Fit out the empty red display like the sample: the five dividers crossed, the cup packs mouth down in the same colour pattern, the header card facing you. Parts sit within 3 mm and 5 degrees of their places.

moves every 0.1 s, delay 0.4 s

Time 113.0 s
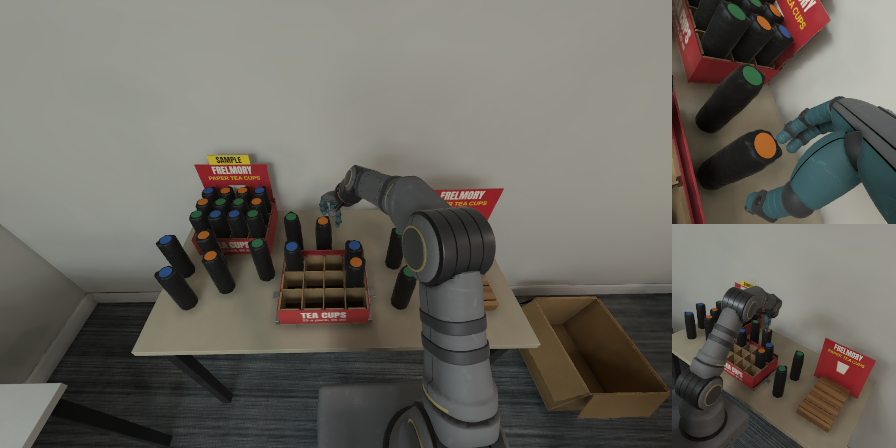C545 R494640399500600499445501583052t513507604i518571606m503572606e531567308

hold
hold
R501500500
hold
hold
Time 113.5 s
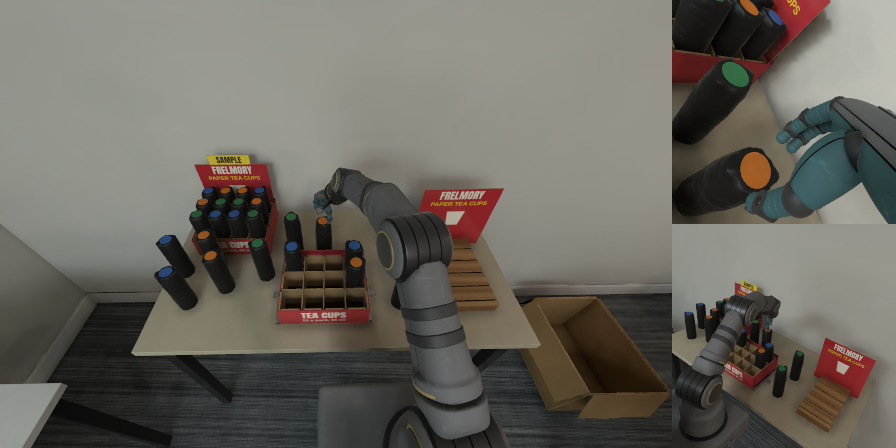C545 R490646405500600500448500585052t513507604i518571606m503572606e528574313

hold
R500505500
R500511499
R499520499
R498525498t500503500i500498500m500497500
R498526498t500505500i500496500m500495500
R498521499m500495500
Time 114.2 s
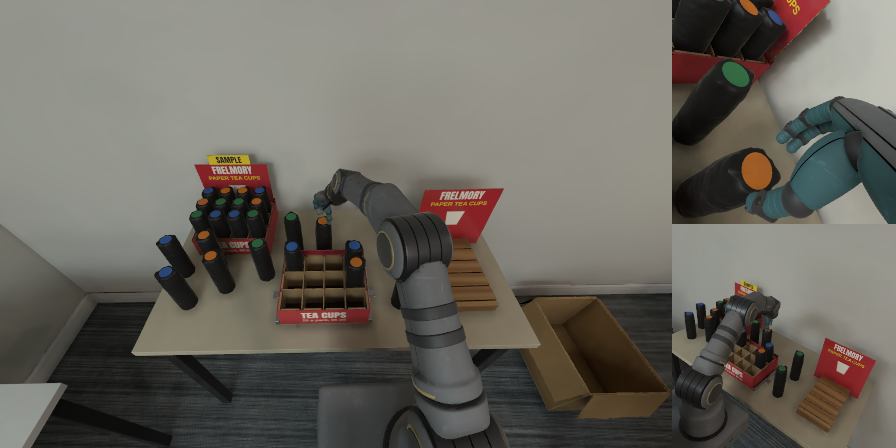C545 R490648405499600500448500585052t513507604i518571606m503572606e528574313

R499514499t500505500i500496500m500494500
Rt500504500i500495500m500494500
Rt500504500i500495500m500494500
Rt500499500i500499500m500499500
Rt500507499i500497499m500498499
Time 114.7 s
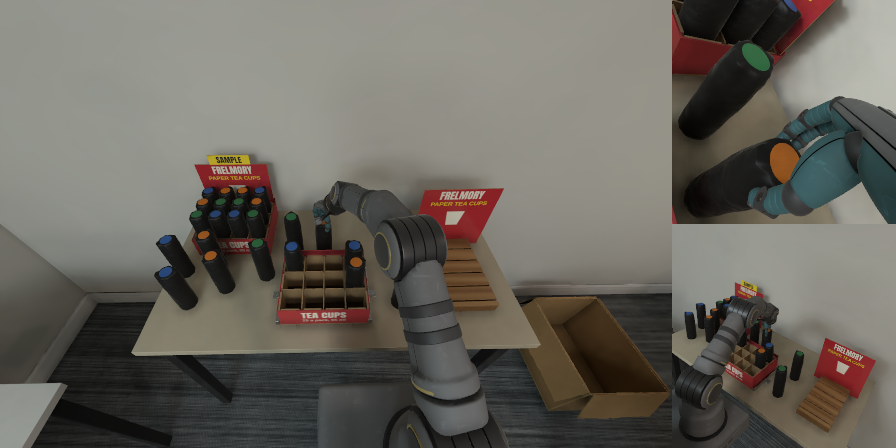C545 R489656404500600500448500585043t513512605i518567606m503567606e528577315

Rt501513498i500493499m500496499
Rt501518497i500490498m500494498
hold
R501499500t501517497i499489498m501492498
R500492500t501512498i499493499m501494499
R500481500
R500462500i500493499m500495499
R500445499t500512498
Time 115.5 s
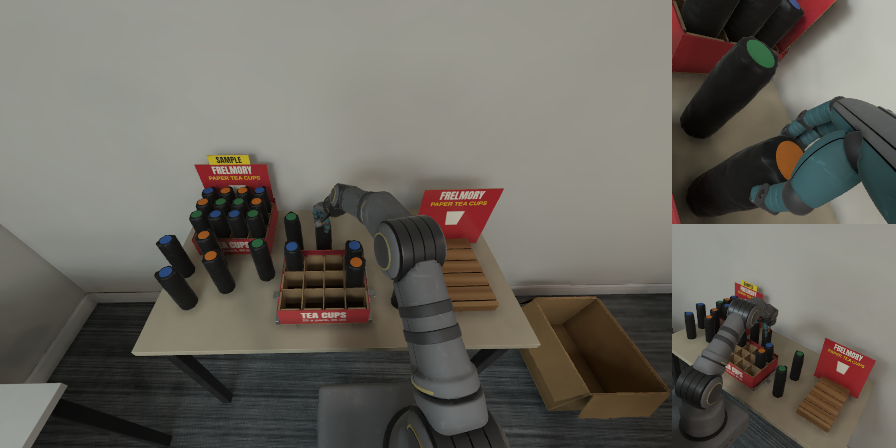C545 R489657404499600500448500585037t513514604i518564605m503564605e527578316

R500432496
R498429492500499500500
R494439477500495500500
R491454462500491500500
R500473447500487500500
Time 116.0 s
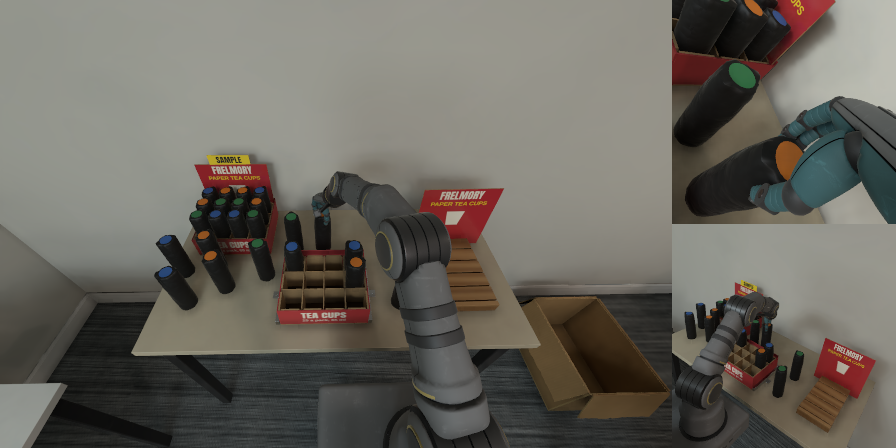C545 R489642404499600500448499585038t513514604i518564605m503564605e527572312

R513489440500484500500t500513498
R529503445499484500500t500515498i499491499m501494499
R537513455499485500500t500516497i499490498m501493498
R531521471t501517497
R519524484500494500500m500493498
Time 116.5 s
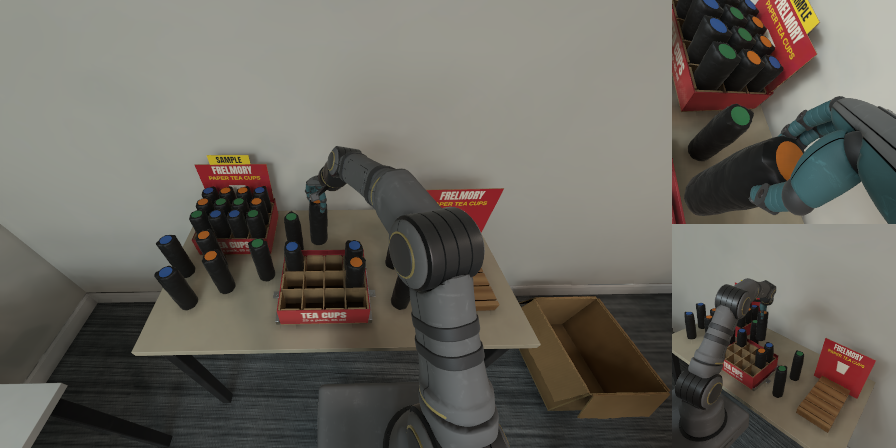C545 R489625387499600501436499577038t513514604i518564605m503564605e532559299

R509519494t501514498i500492499m500494499
R503511498t500512498i500494499m500495499
hold
hold
hold
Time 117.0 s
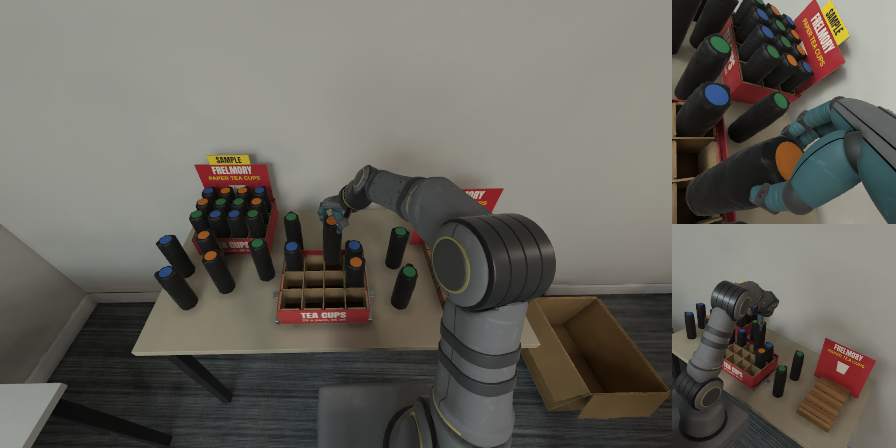C545 R498632378499600501428499569037t513514605i518563605m503563605e539554293

R502502500
R503504501
R503507501
R502509501
R501510500
R501509500
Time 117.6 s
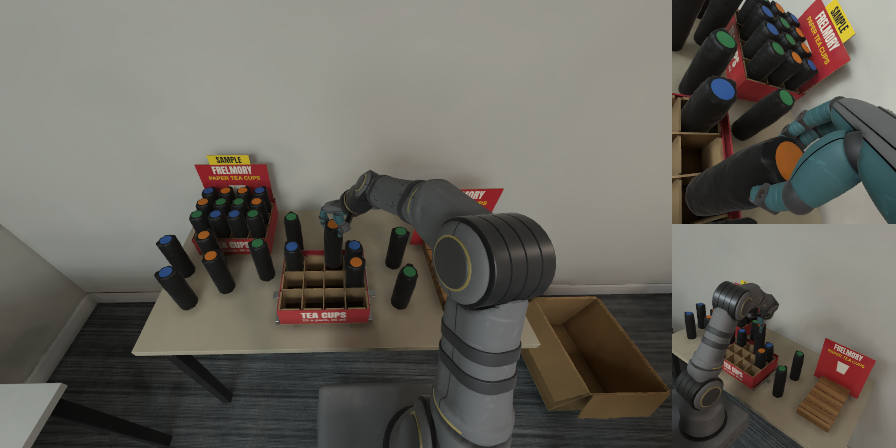C545 R498634378499600501428499569038t513514605i518564605m503564606e539555293

hold
hold
hold
R501500500
hold
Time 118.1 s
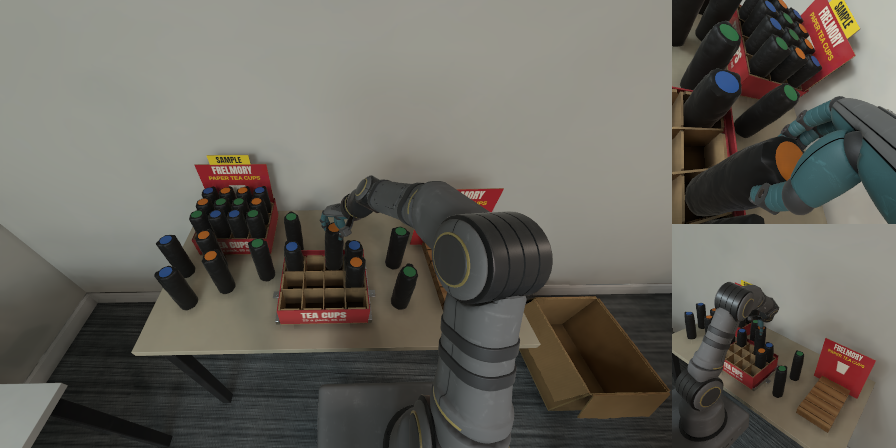C545 R499637378499600501428499569038t513514605i518564605m503564606e540555294

hold
R501505500
R500512500500500499500
R500525500
R499535500
R499539500500500499500
R500537500
R500529500
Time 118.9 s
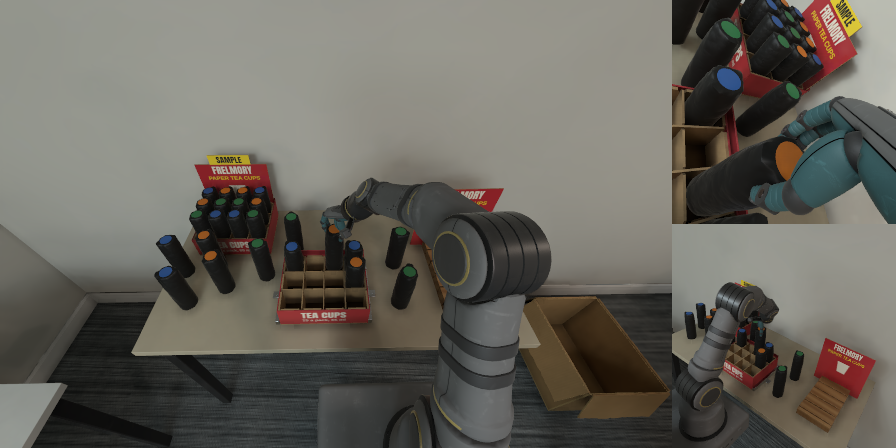C545 R499640378500600501428499569038t513514605i518564605m503564606e540556296

R500521500t500509499i499495499m500496499
R500512500t500503500i500498500m500499500
Rt500499500i500501500m500501500
Rt500499500
Rt500499500i500502500m500502500
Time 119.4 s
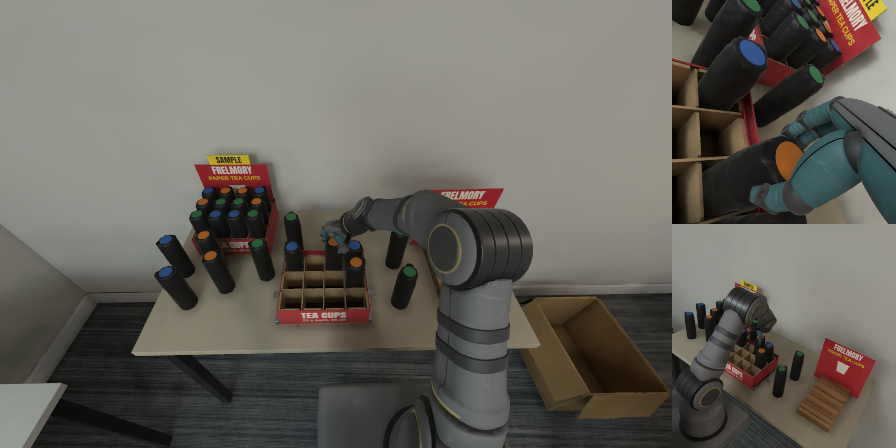C545 R498653378501600501428500569038t513514605i518564605m503564606e541561302

R501500500t500498500i500502500m500503500
Rt500497500i500504500m500504500
hold
Ri500502500
hold
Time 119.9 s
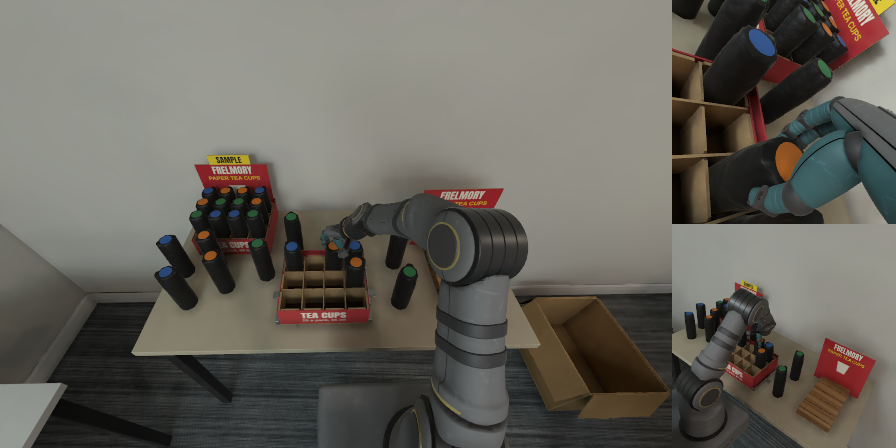C545 R498656378501600501428500569042t513511605i518566605m503566606e542562303

Rt500501500
Rt500501500
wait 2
R501492500t500497500i500502500m500503500
R501483500
R502466500i500502500
R506453502t500499500
R522454506e498486480
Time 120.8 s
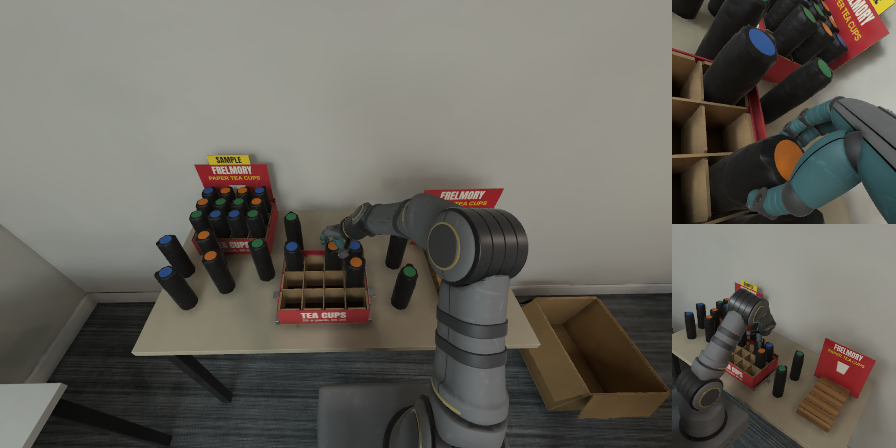C545 R498655378501600500428500569048t513509605i518569605m503570606e542561303

R540464511
R556479516
R564490519
R568497520499500500500
R569500520
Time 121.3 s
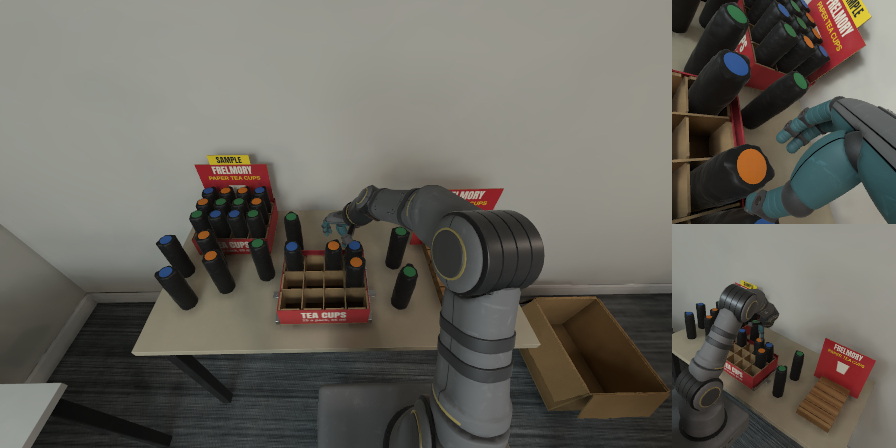C545 R506640380501600501428500569052t513507605i518571605m503572606e541556296

R570501520
R569502519
R565508518500500501500
R558515516
R541521511
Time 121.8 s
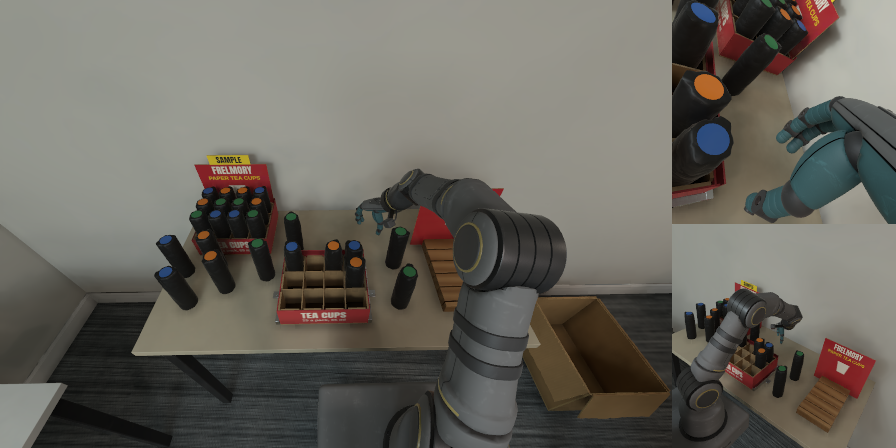C545 R532639388501600500428501569052t513507605i518571605m503572606e549560300

R525522507500500500500
R511516503
hold
hold
hold
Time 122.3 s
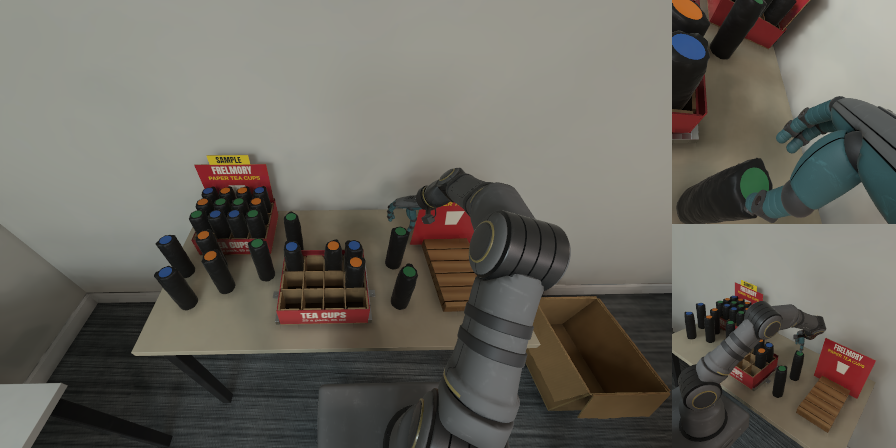C545 R549644393500600499428500569052t513507605i518571605m503572606e558568306

hold
R499505500
R499511500
R498520500
R497526500t500502500i500497500m500497500
R497526500t500504500i500495500m500495500
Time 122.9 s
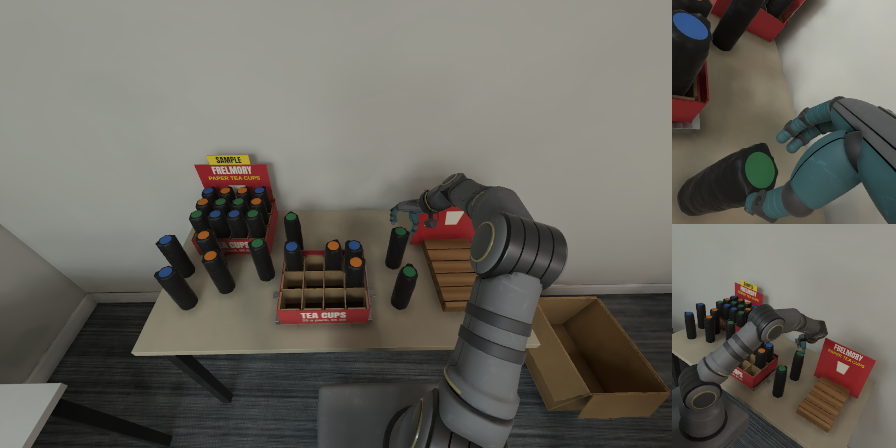C545 R551646393500600500428500569052t513507605i518571605m503572606e559569306

R498522500t500504500i500495500m500495500
R499514500t500504500i500495500m500494500
Rt500504500i500495500m500494500
Rt500504500i500495500m500494500
Rt500499500i500498500m500499500
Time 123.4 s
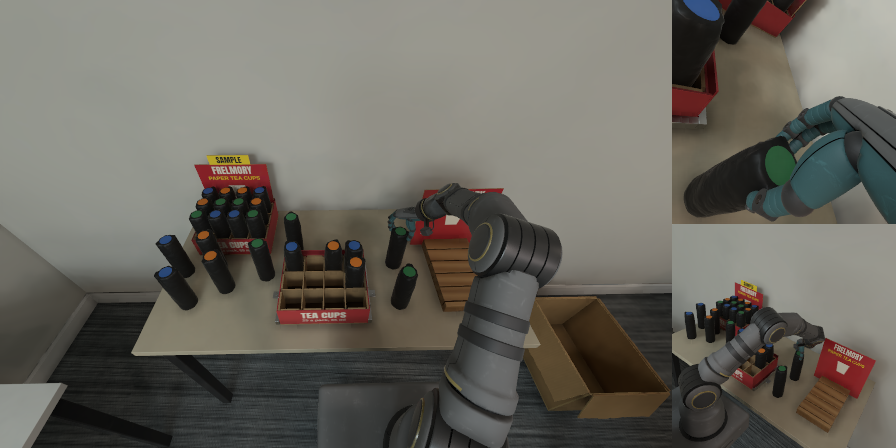C545 R550655393500600499428500569046t513510605i518567605m503568606e560572309

Rt500506499i500497499m501498499
Rt500513498i499494499m501496498
Rt501518497i499491498m501494498
hold
R500499500t501517497i500489498m500492498
R500493500t501511499i500493499m500494499
R500483500
R499466499
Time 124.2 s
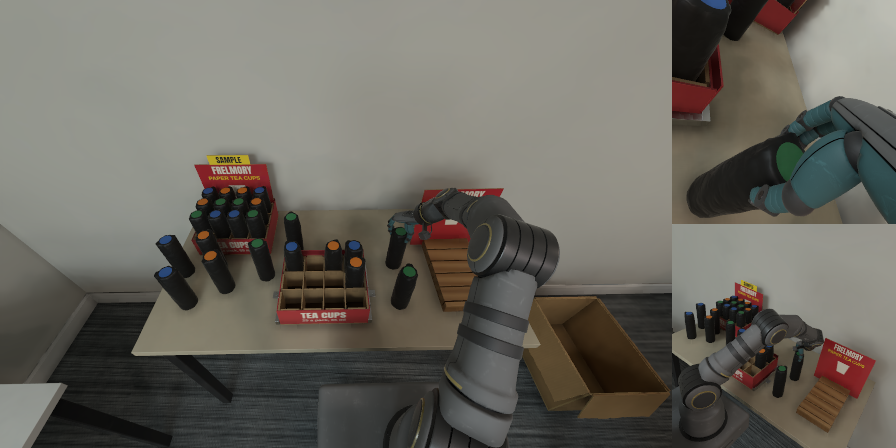C545 R549657393500600500428500569037t513513604i518563605m504564605e560573309

R498450497
R495438494t500512498i500493499m500494499
R492433489
R486436481
R480441472t500513498
R472449464t501515497i499492498m500494498
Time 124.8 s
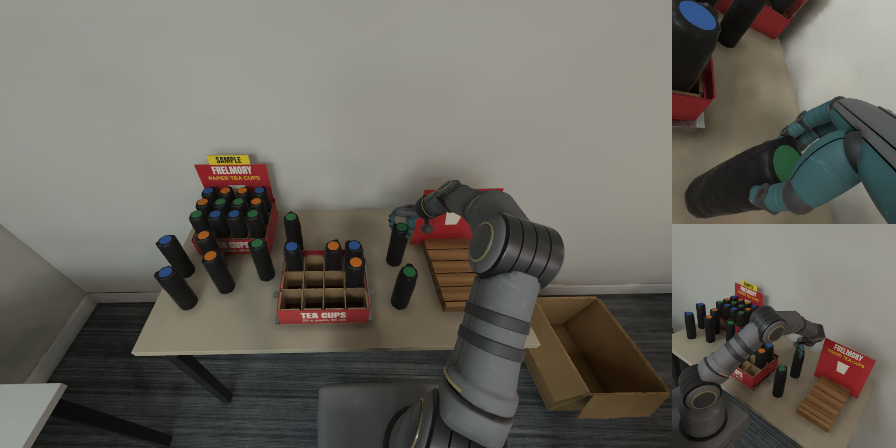C545 R549646392500600500428500569036t513513605i518561605m503563605e558567305

R465455460t501517497i499491498m500493498
R459459459i499490498
R455461461
R451462465
R449462469
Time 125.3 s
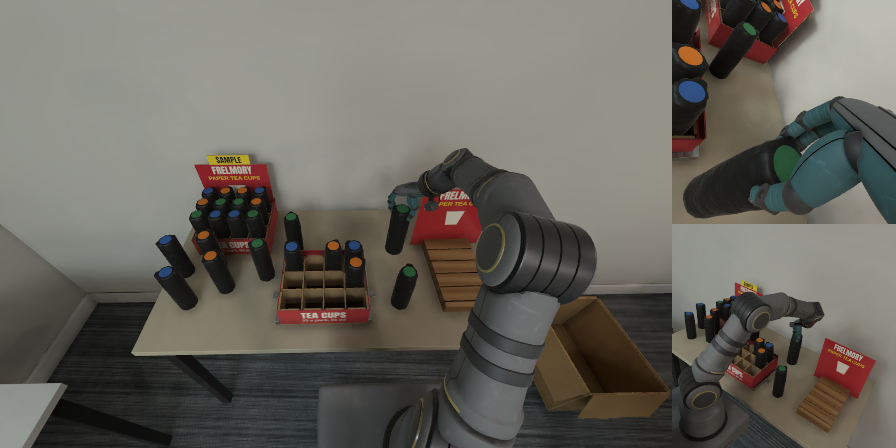C545 R540621382500600500428500569036t513514605i518561605m503562605e550554291

R446462474
R445463479
R442469484
R443480487
R452507491
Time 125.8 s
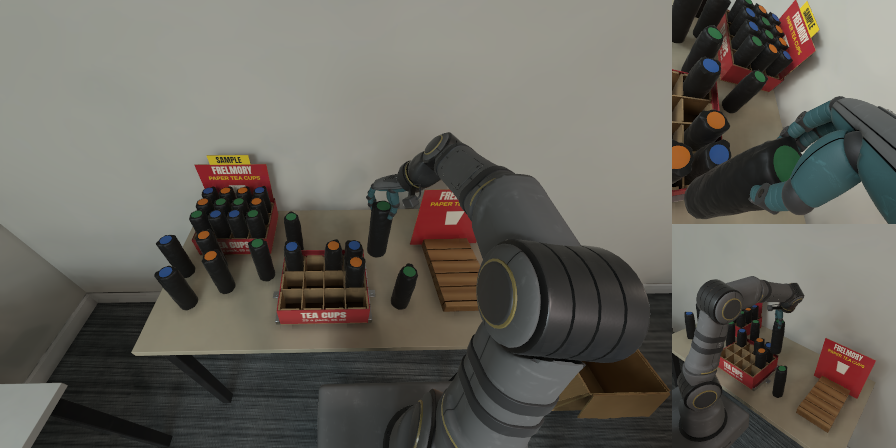C545 R523607369500600500428500569035t513514605i518561605m503562605e541548275

R466534495t500515497i500492498
R480556498t500512498i500494499m501495499
R490566499
R496569499t500514498i500493499m501494499
R499566499t500516497i500491498m500493498
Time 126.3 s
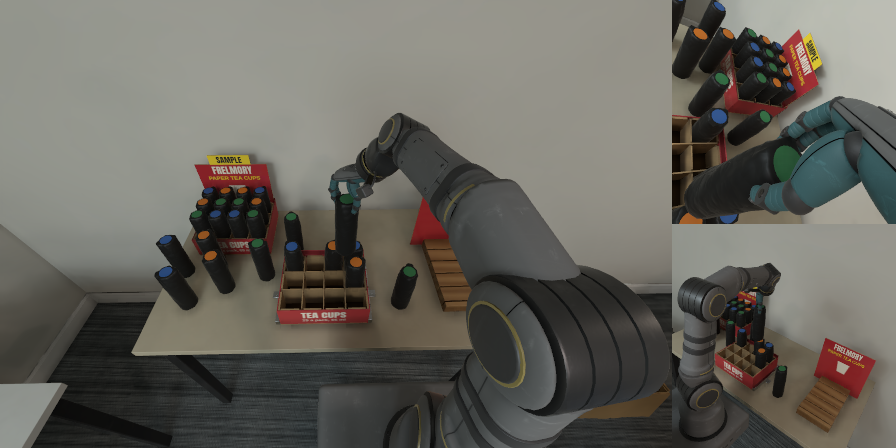C545 R502600363500600500428500569035t513514605i518561605m503562605e538547271

R501554500t500517497i499490498
R501539500
R501523500t501517497
Rt501512498i500494499m501495499
R501504500
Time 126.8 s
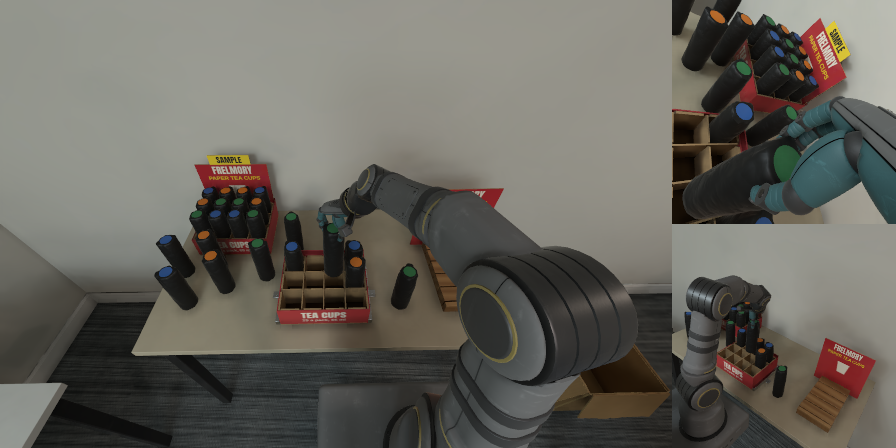C545 R498625362500600500428500569036t513514605i518561605m503563606e539548278

hold
hold
hold
R501499503
R501500505
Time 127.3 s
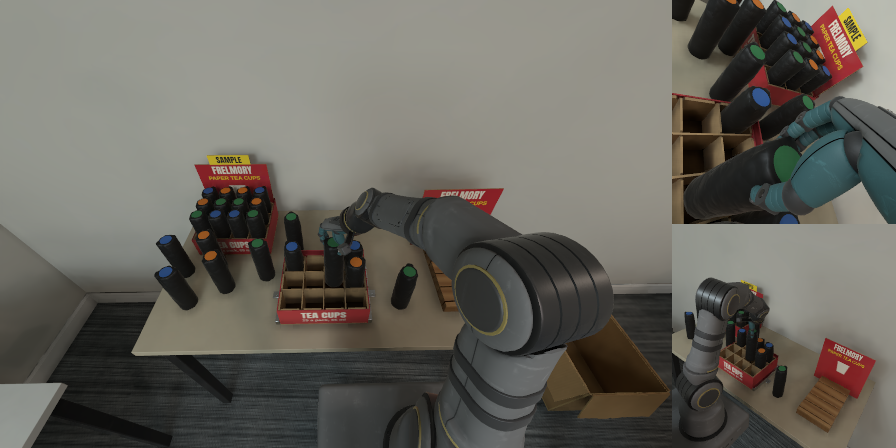C545 R498633362500600500428500569036t513514605i518561605m504563606e540549281

R501503505
R500507503
R500509501
R500509500
R501506500
hold
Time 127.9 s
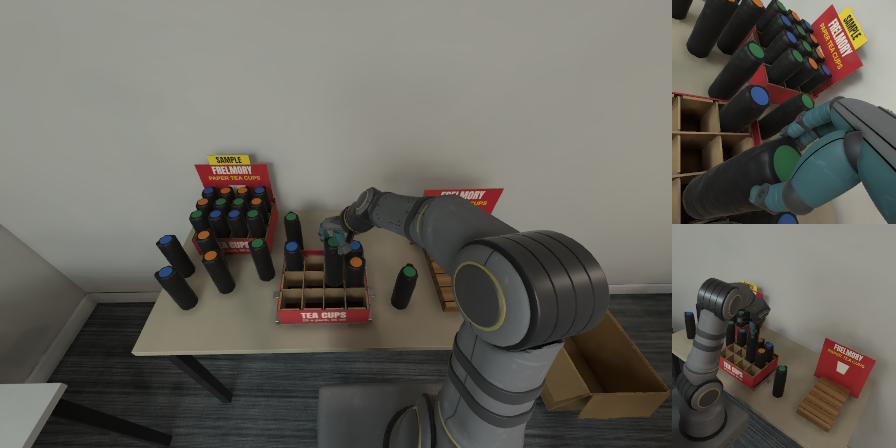C545 R498634364500600500428500569036t513514605i518561605m504563606e540550282

hold
hold
R501505500
R501512500
R500525499501500500500
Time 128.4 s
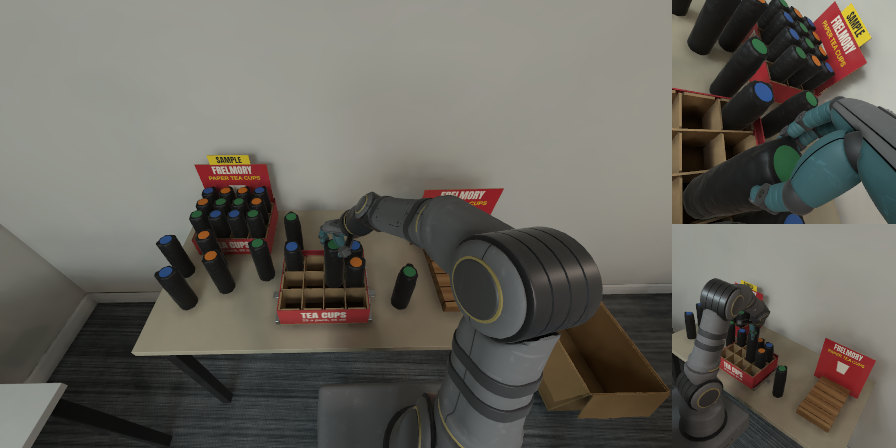C545 R498637363500600500428500569036t513514605i518561605m504563606e540550283

R500535498502500500500
R500539498
R501537498
R501529499
R501521500t501509499i500495499m500496499
R501512500t500503500i500498500m500498500
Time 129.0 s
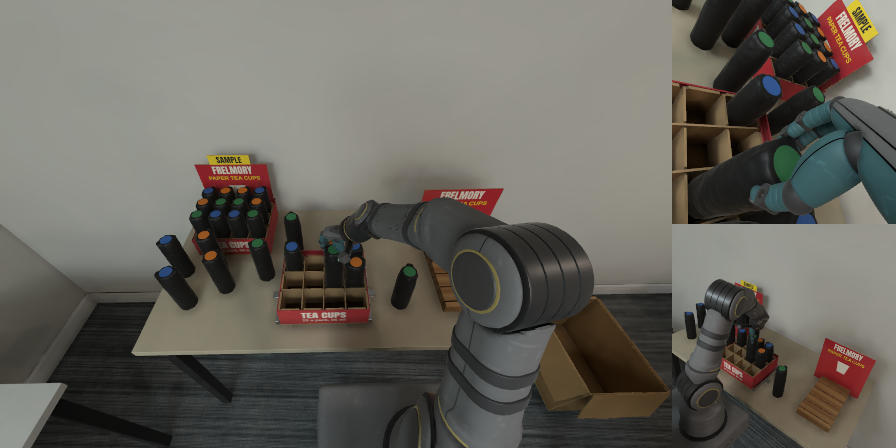C545 R498645363500600501428499569036t513514605i518561605m504563606e542552289

R500506500t500499500i500501500m500501500
Rt500499500m500502500
Rt500499500i500502500m500502500
Rt500498500i500503500m500503500
Rt500495500i500507500m500506500
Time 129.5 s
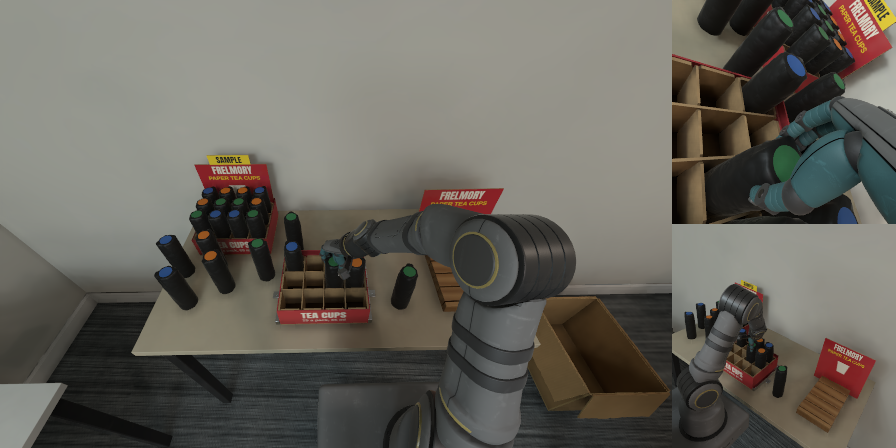C545 R498655363500600501428499569038t513512605i518562605m504563606e545555294

Rt500496500m500504500
Rt500499500i499504500m500503499
Rm500500499
hold
Rt500501500
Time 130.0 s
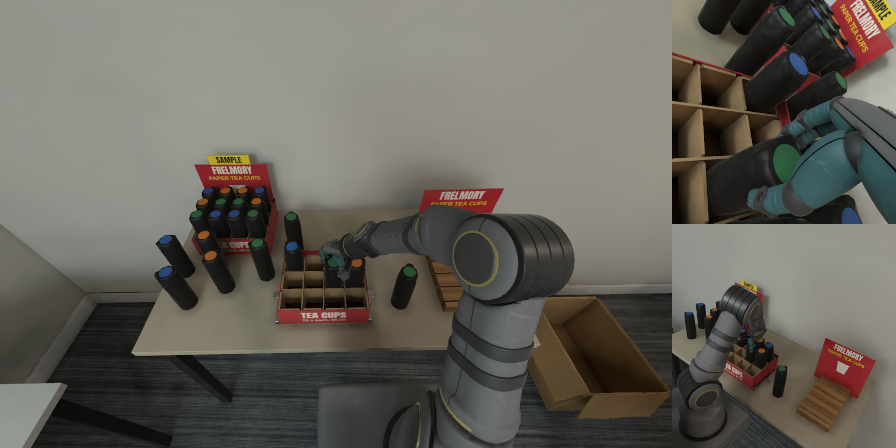C545 R498655363500600502428499569048t513508605i518568605m504569606e545556294

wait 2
R501494500
R501488500
R500476500
R500468500
R500468500
R501474500
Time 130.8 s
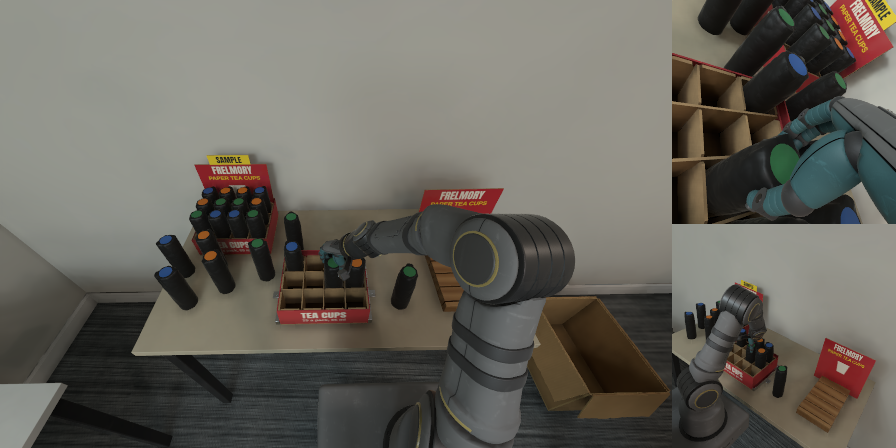C545 R498654363500600502428499569048t513509605i517569605m504569605e544555293

R501484500
hold
hold
hold
hold
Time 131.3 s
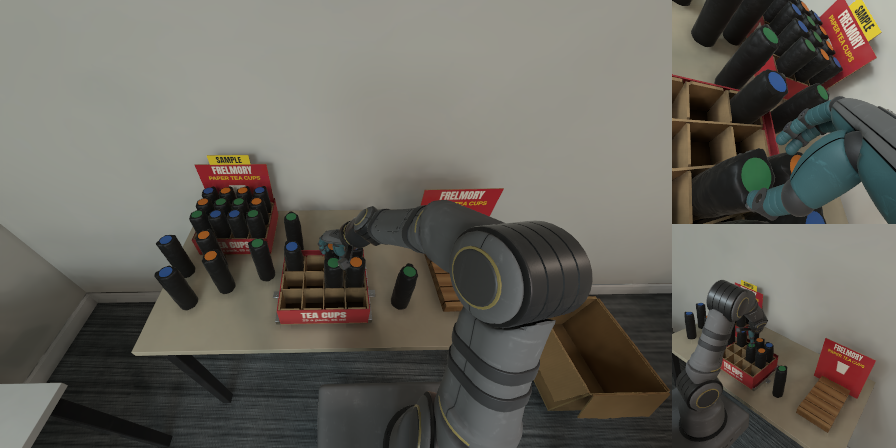C545 R498643363500600502428499569048t513509605i517569605m504569605e541551286

B500502500
B500509500
B500520500
B500531500
B500541500
B500549500
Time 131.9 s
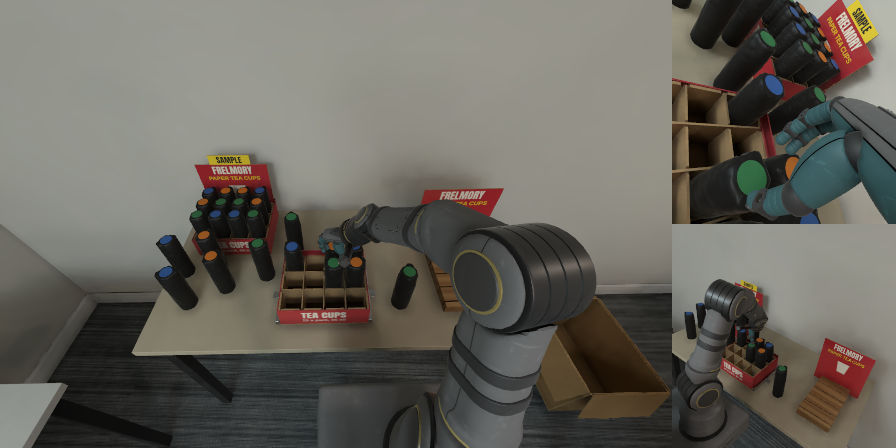C545 R497642363500600502428499569048t513509605i517569605m504569605e540551286

B500556500
B500562500
B500566500
B500568501
B500569501
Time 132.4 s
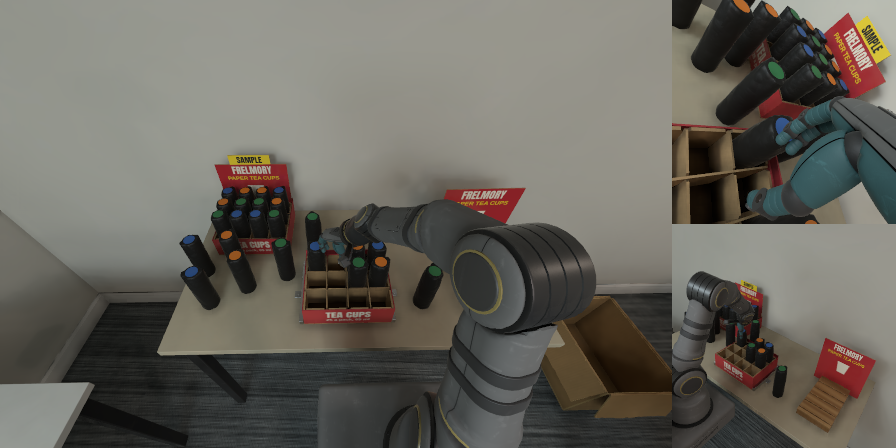C545 R484644362500600502429499570048t513509605i517569605m504569605e529552284

B500568500
B500566500
B500562500
B500556500
B500548500
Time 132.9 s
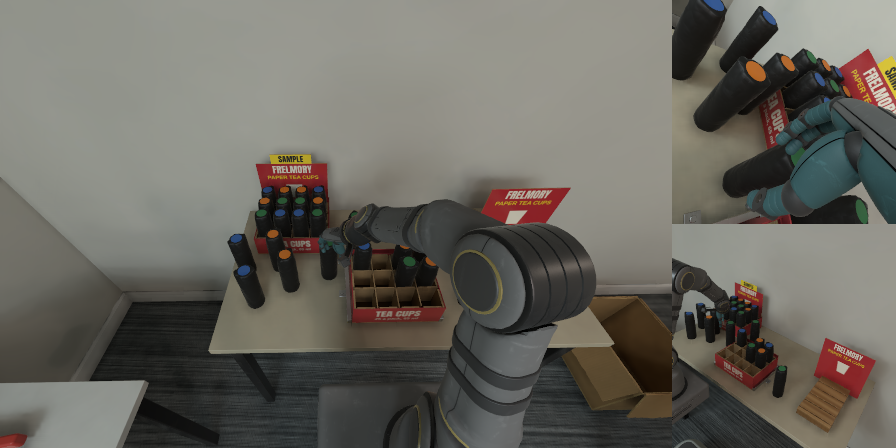C546 R486645360500600502427499569048t513509605i517569605m504569605e533554283

R502499501 B500539500
B500530500
B500520500
B500510500
hold
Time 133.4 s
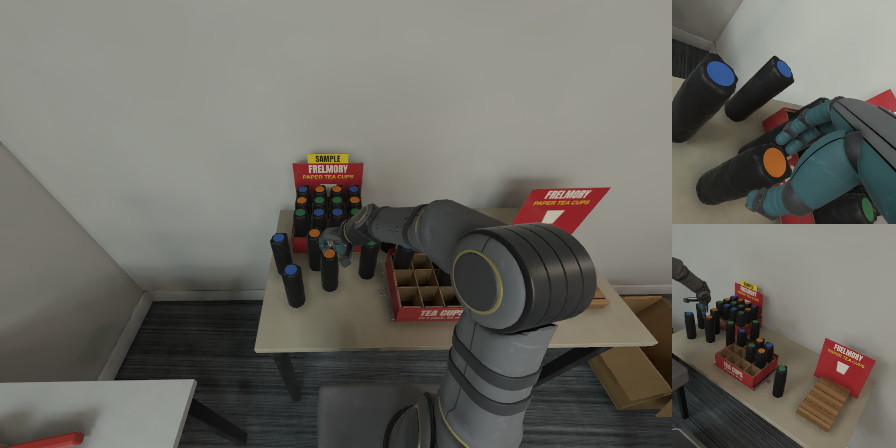C546 R497646362500600502429499570048t513509605i517569605m504569605e540555285

hold
hold
hold
hold
hold
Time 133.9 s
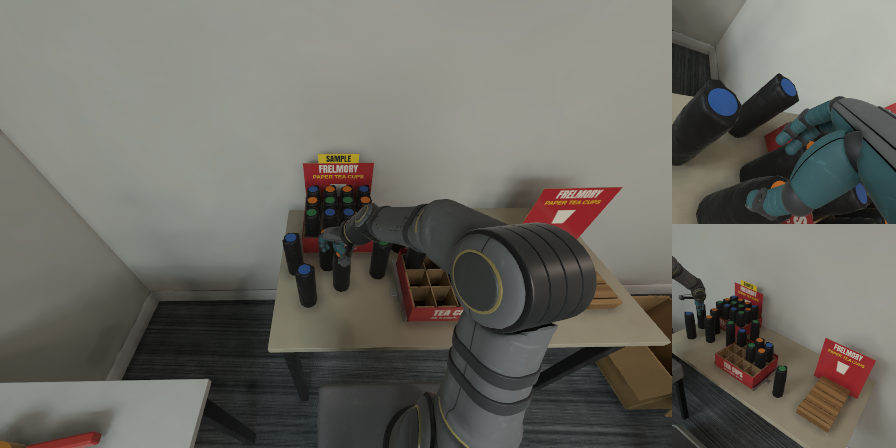C545 R498643362500600502428499569048t513509605i517569605m504569605e541552285

R496499504t500498500i500502500m500503500
R489498509
R478497517
R467496525499500500500
R458496532
R453495537
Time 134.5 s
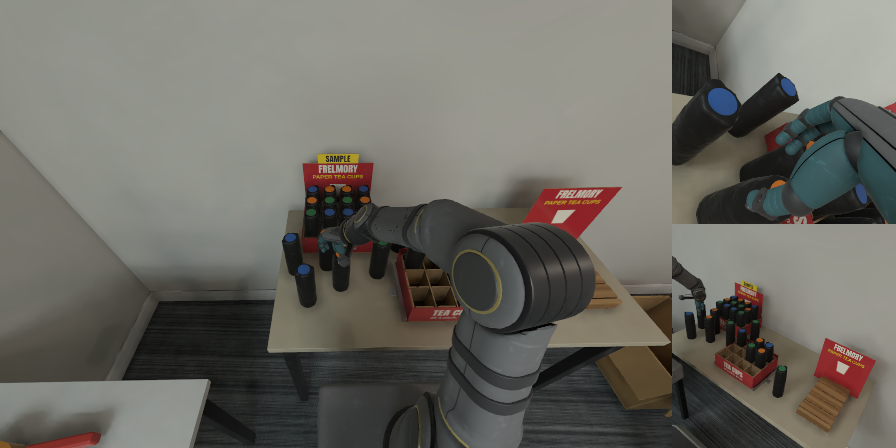C546 R497644364500600501427499569050t513508605i517571605m503571605e541553287

R450495538
R450495538500500500500
R453503535
R459511531500500501500
R472518521
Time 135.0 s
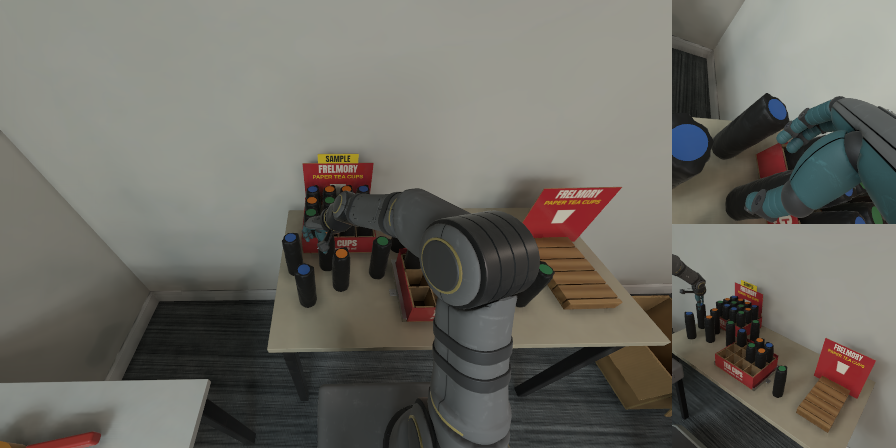C546 R481642376500600500427500569052t513507605i517571605m503572605e533559298

R484518512
R494513505
R499507502
R500502501500500500500
R501501500
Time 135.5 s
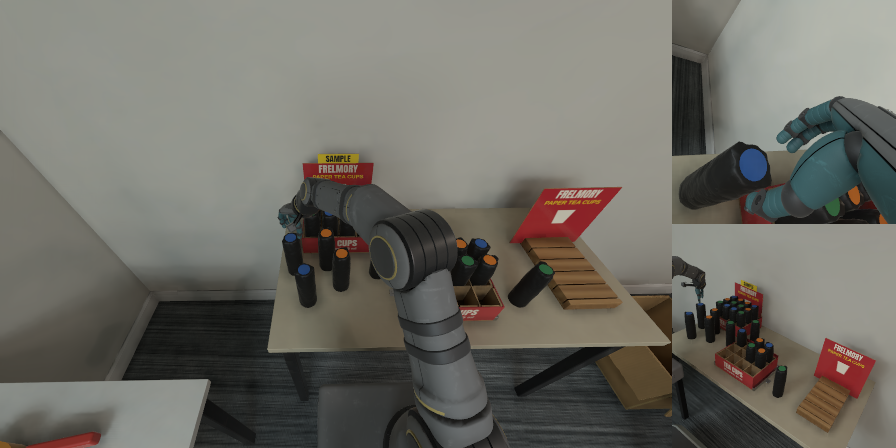C546 R467646387500600499427500569052t513507605i517571605m503572605e524570307

R501500500
hold
hold
hold
hold
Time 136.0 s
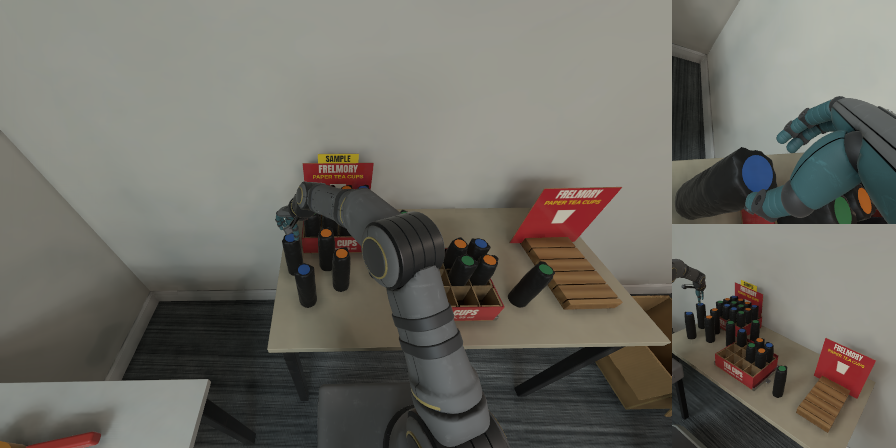C546 R466648387500600499427500569052t513507605i517571605m503572605e523571308

R502499500
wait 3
R501505500
R500511499
R500520499
R499525498t500502500i500497500m500497500
R500525498t500504500i500495500m500495500
R500521498t500505500
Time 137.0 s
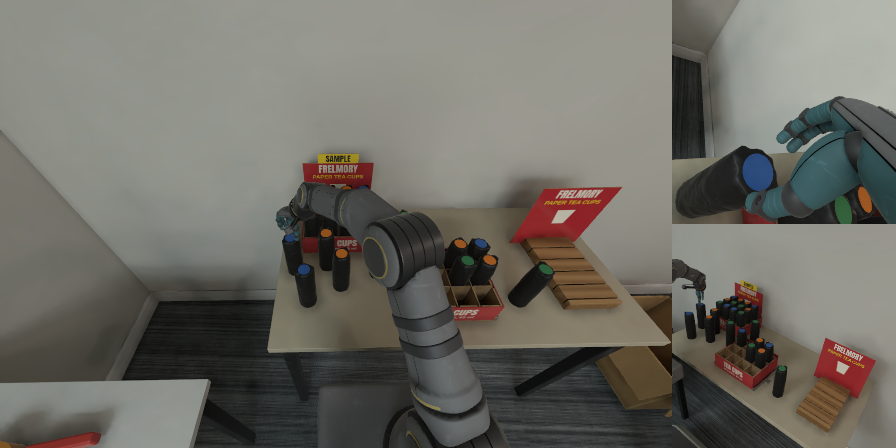C546 R466650387500600499427500569052t513507605i517571605m503572605e523571309

R500513499i500495500m500495500
Rt500504500i500495500m500495500
Rt500504500i500495500m500495500
Rt500501500i500499500m500501500
Rt500507499i500496499m500499500
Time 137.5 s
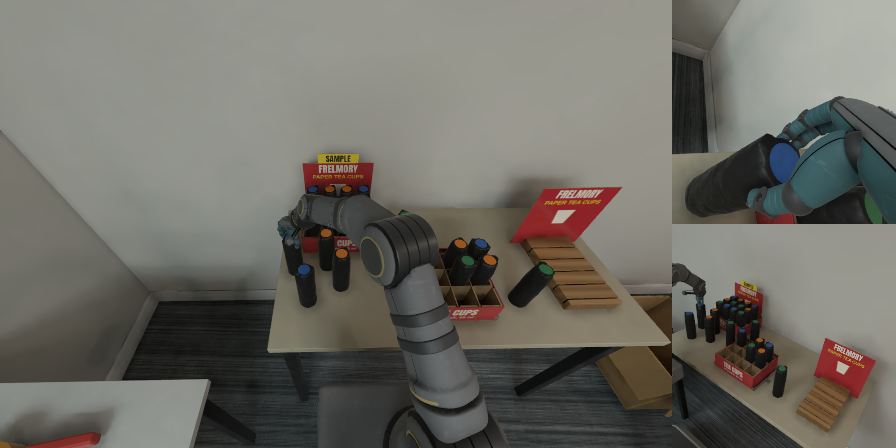C546 R466658386500600499427501569042t513512605i517566605m504566605e523574311

Rt500514498i500493499m500497499
Rt501517497i500490498m500495499
Rt501515497
R501499500t501516497i500488498m500493499
R501492500
R501482500
R501463500t501516497
R501447500
R502434500
